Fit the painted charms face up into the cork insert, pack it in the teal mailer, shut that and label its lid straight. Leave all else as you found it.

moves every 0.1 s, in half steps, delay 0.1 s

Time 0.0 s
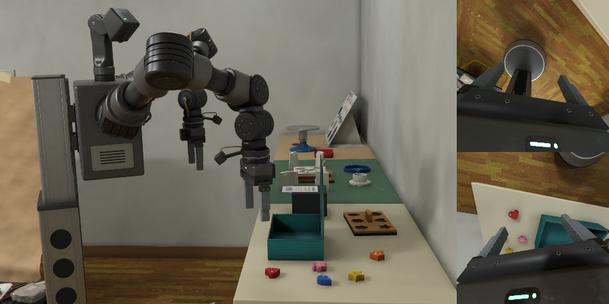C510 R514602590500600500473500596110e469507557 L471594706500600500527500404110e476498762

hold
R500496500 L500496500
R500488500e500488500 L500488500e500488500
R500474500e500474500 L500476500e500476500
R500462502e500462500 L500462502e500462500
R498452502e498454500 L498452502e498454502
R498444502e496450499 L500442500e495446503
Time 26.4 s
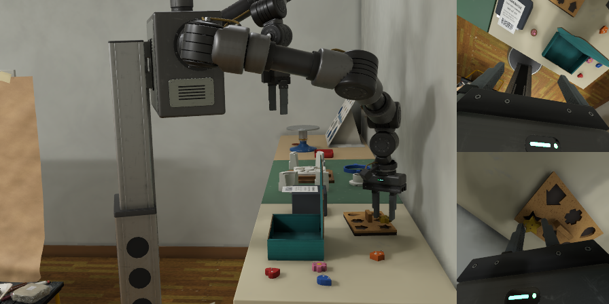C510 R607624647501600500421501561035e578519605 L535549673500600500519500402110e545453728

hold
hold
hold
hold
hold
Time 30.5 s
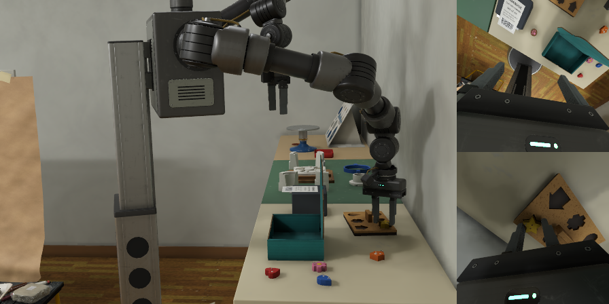C510 R607629646500600500418501557035e577523607 L535549673500600500519500402110e545453728

hold
hold
hold
R500500500500500500513
hold
hold
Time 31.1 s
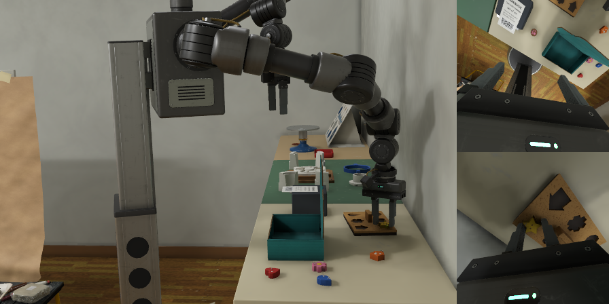C510 R607630646500600500418501557046e577523607 L535549673500600500519500402110e545453728

hold
R500494500
R500470500
R499446494500496500500
R490440466500478500500
R479452431500456500500e507442422
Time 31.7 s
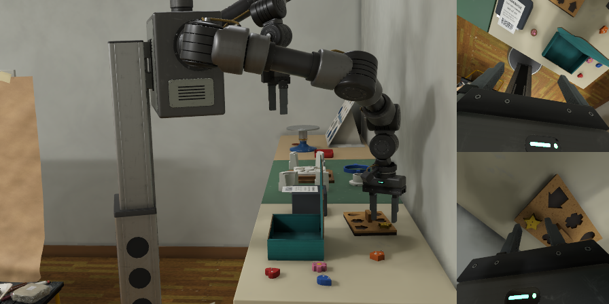C510 R607623646501600500417501555048e579517602 L535549673500600500519500402110e545453728

R467474395500434502500
R462490380500422502500e489464388
R460500369500416502500e477484376
R460502369500414500500e464496368
R460502369500414500500e457496373
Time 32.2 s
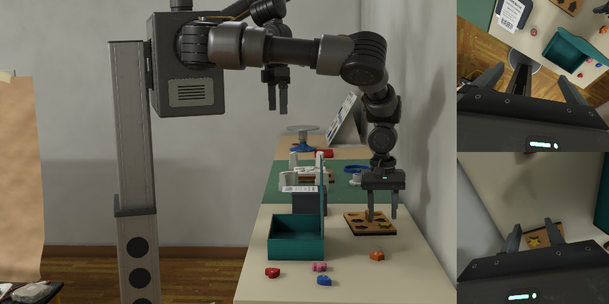C510 R599619620500600500400500501048e575510575 L535549673500600500519500402110e545453728

R459502375500418502500e451502384
R466506395500432502500
R475512423500450502500
R487522457500470500500
R495526481
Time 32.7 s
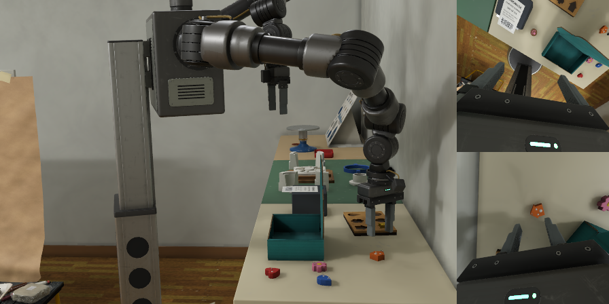C510 R591620595500600500415500448048e566510556 L535549672500600500519500402110e545453728

R500520498
hold
hold
hold
hold
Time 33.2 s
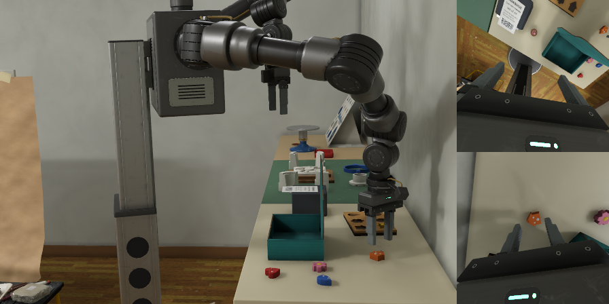C510 R590624594500600500416500446048e566512557 L535549673500600500519500402110e545453728

hold
R499522504500498500506
R497542506
R495552505500498498500e496548510
R498542502e493542503
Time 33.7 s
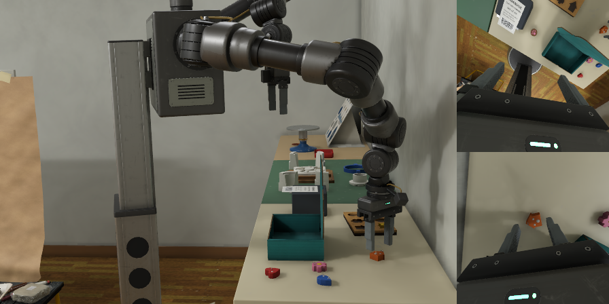C510 R590630595500600500417500445054e566517558 L535549673500600500519500402110e545453728

R498526500
hold
hold
hold
R500500500500500500460
R500500500500500500460
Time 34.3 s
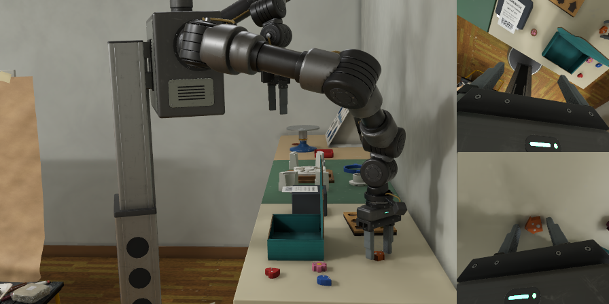C510 R590633595501600500417501445054e565520558 L535549673500600500519500402110e545453728

R500500500500500500460
R500500500500500500460
R500500500500500500466
hold
R500482502
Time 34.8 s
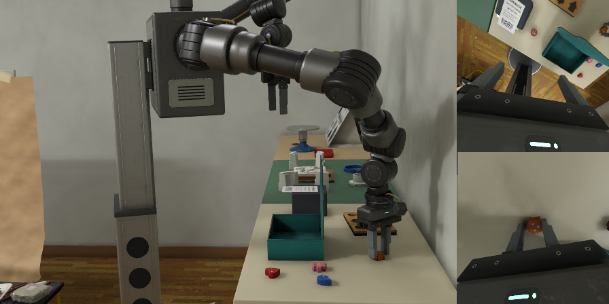C510 R590633595501600500417501445034e565520558 L535549673500600500519500402110e545453728

R499452506
R500436533500510500500
R501446577500526502500
R503466620500540502500
R503482645498548502500e546512607
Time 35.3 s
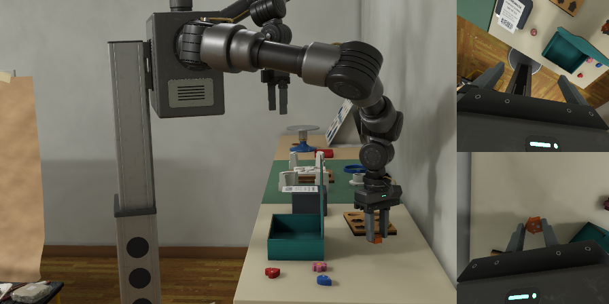C510 R590623607500600500410501457034e569516563 L535549672500600500518500402110e545453728

R504490651498552502500e542516619
R502492653500552502500e535516624
R502492640500548500500
R501492624500542500500
R501502587500530500500
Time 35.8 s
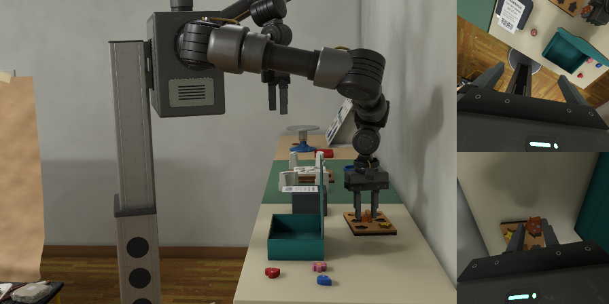C510 R592620641500600499400500496034e577520591 L535549673500600500519500402110e545453728

R499516551502518500500
R501522518
R502514502
hold
hold
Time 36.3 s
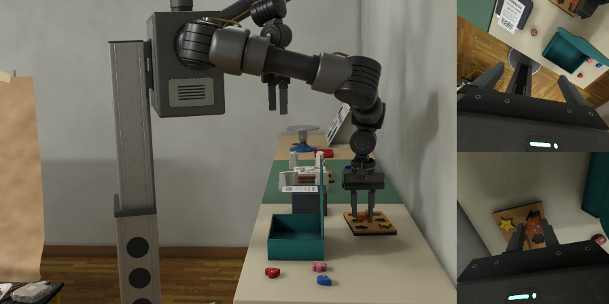C510 R592623647499600500400499504034e577523597 L535549673500600500518500402110e545453728

hold
hold
hold
hold
R498512498
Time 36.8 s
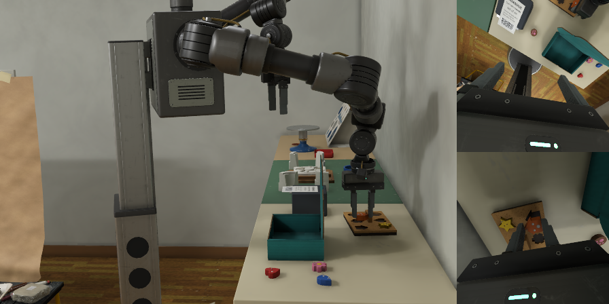C510 R592623647499600500400499503034e577523597 L535549673500600500519500402110e545453728

R498524500
R496530499
R500522500
R500516500
R500512500
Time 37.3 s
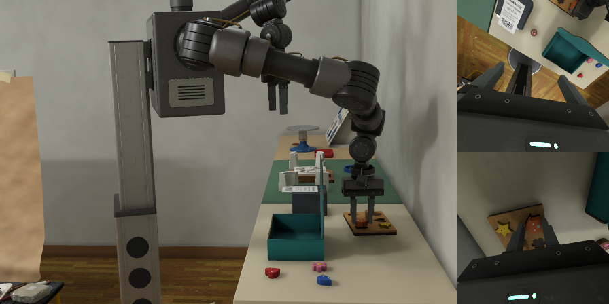C510 R592629647499600500400499503034e576527598 L535549673500600500519500402110e545453728

R500510500
R500508500
R500506500
R500506500
hold
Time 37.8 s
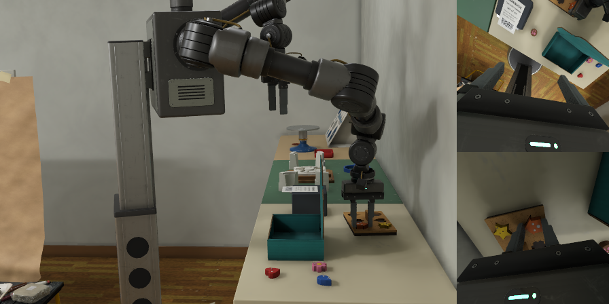C510 R592631647499600500400499503034e575528598 L535549673500600500519500402110e545453728

R498502500
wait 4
R498502500
hold
hold
R498502500498498500513
hold
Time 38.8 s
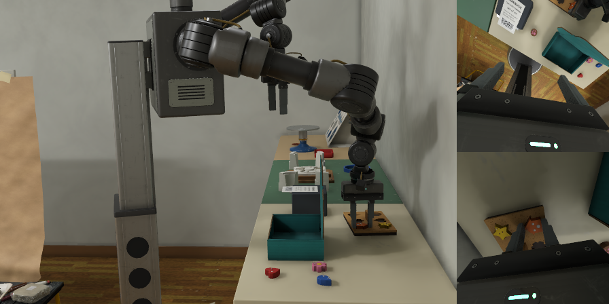C510 R591631647500600500400500503034e575528598 L535549673500600500519500402110e545453728

hold
hold
hold
hold
R500482500
R500452498
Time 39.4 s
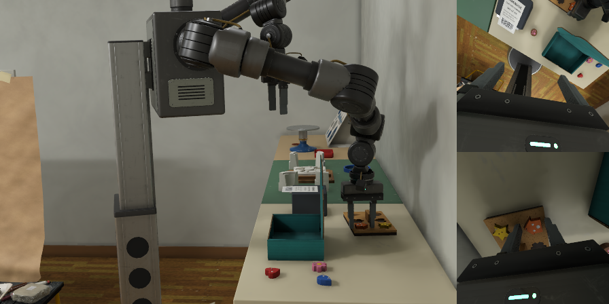C510 R591631647500600499400500503047e576528599 L535549673500600500519500402110e545453728

R496434475500496500500
R487444437500490500500e504452428
R478466395500482500500
R472484367500476502500
R472494355500474502500
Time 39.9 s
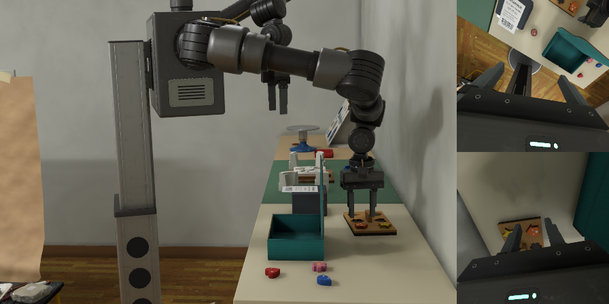C510 R588620630500600499400500492047e575519580 L535549673500600500519500402110e545453728

R470496355500474502500
R470496357500474500500e449476375
R470496357500474500500e440472378
R470498357500474500500e433474385
R468498354500474500500e424476389
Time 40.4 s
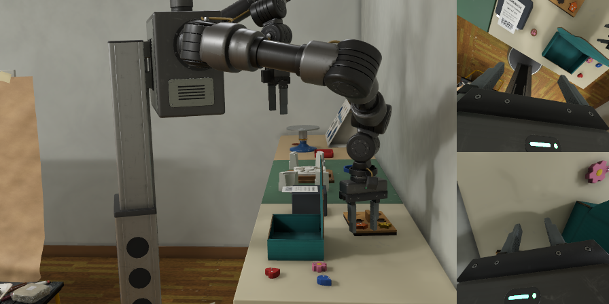C510 R581619596500600500404500471047e562514550 L535549673500600500519500402110e545453728

R471498353500472500500
R472496355500472500500
R467498362500474500500
R457498375500474500500
R437500406500474500500
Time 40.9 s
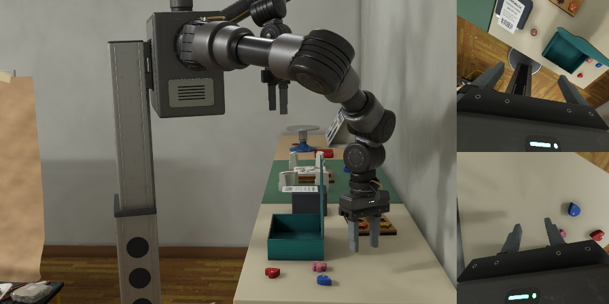C510 R572619563500600500413500451047e541509528 L535549673500600500519500402110e545453728

R412500446498474500500
R399504487498476500500
R401508509500480500500
R427516514500486500500
R460526509500492500500
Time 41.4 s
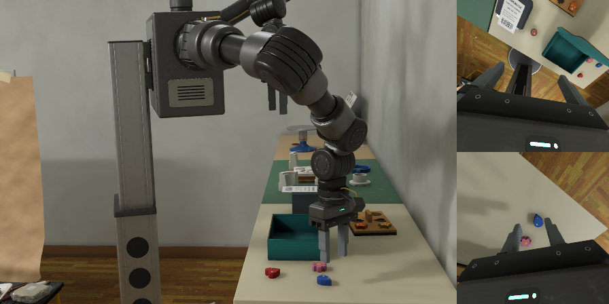C510 R551620557500600499423500436047e526508520 L535549673500600500519500402110e545453728

R487526504
hold
R502504500
hold
hold
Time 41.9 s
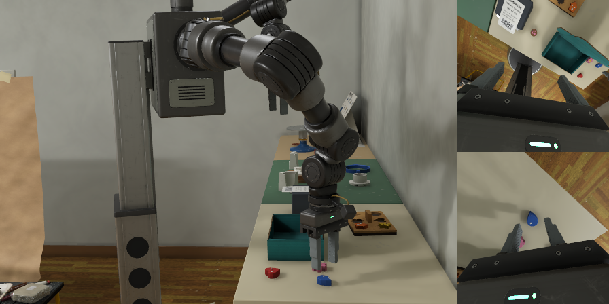C510 R550623558500600499424500435047e527510520 L535549673500600500519500402110e545453728

hold
hold
hold
hold
hold
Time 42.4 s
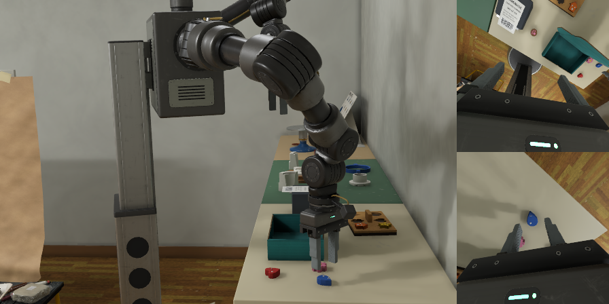C510 R550623558500600499424500435047e527510520 L535549673500600500519500402110e545453728

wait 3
R499522506500498500497
R498544512502496500500
R496552511
R499544506
R500526502
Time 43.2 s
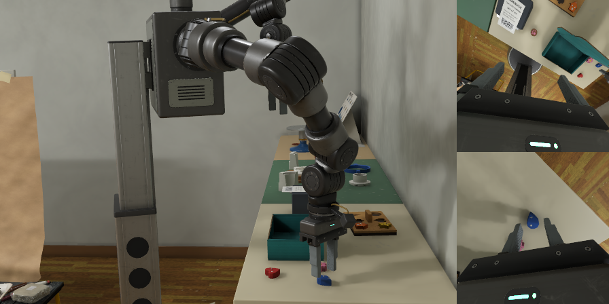C510 R550631559500600500425500433044e531514523 L535549673500600500519500402110e545453728

hold
hold
hold
hold
hold
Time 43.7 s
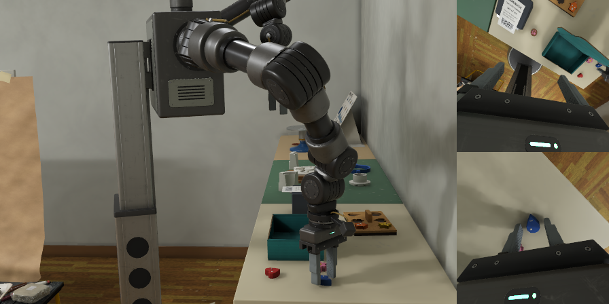C510 R550633559500600500425500433044e532515524 L535549673500600500519500402110e545453728

hold
R500500500500500500460
R500500500500500500460
R500500500500500500460
R500500500500500500460
R500500500500500500473
hold
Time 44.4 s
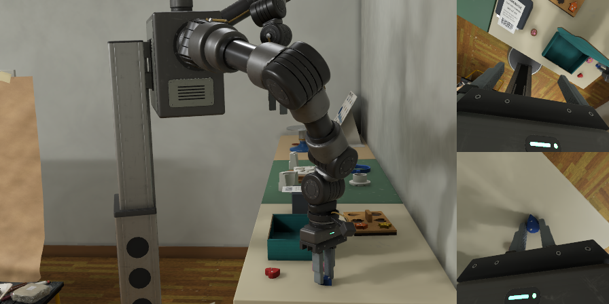C510 R550633559500600500425500433025e532515524 L535549673500600500519500402110e545453728

R498482502
R496450501
R478420512500496500500
R444406529500490500500
R428410540500484500500
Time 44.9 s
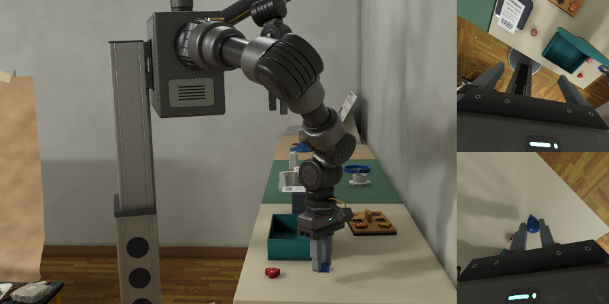C510 R546621562500600500427500432025e525510519 L536549673500600500519500402110e545453728

R443424539500482500500
R493444527500480502500
R555468510500480502500
R606488498500480502500
R631498494500480500500e569492536
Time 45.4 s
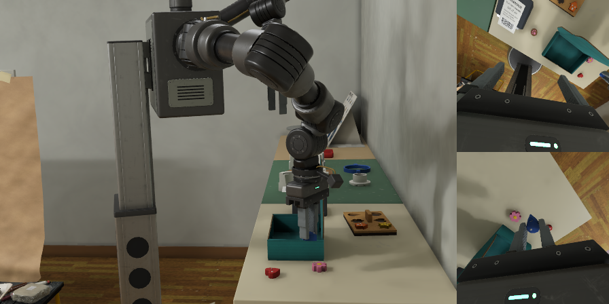C510 R548609566500600500439500421025e526507519 L535549673500600500519500402110e545453728

R630500510498480500500e580494542
R614502534498482498500e588500556
R586506568498482500500
R562510600500480500500
R543512627500480500500
